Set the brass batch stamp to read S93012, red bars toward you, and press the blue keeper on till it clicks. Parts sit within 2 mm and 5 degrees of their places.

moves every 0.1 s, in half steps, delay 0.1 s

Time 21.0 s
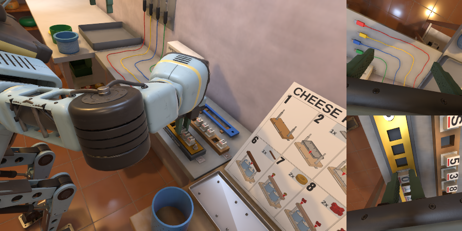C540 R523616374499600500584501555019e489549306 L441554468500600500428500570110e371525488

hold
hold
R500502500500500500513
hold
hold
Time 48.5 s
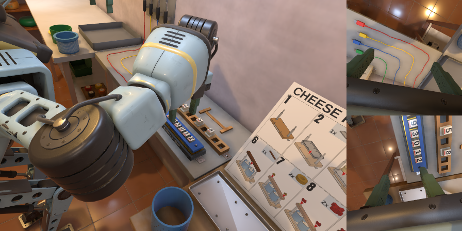C540 R520589361499600500584501555058e483551296 L441554468500600500428500570110e371525488

done
